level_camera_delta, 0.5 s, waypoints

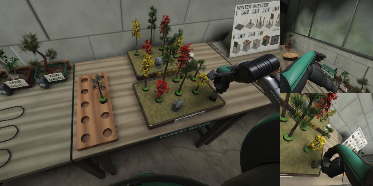R 345 417 373, 22 97 -1, 4 0 100, 20, tips 15 27 125, 24 63 126, 6 62 125, -10 43 56, -22 41 51. L -553 124 27, 1 43 90, 90 40 -20, 96, tips 15 12 123, 21 -106 124, 4 -106 125, -13 -107 122, -28 -104 102. Base. Head -17 48. Camera 1382, 1 78 63, 100 -1 0

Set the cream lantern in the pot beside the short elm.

R498534500500498500486t500511497i499493498m500496498r500500499l501499501 L500501500500500500500 B500500500
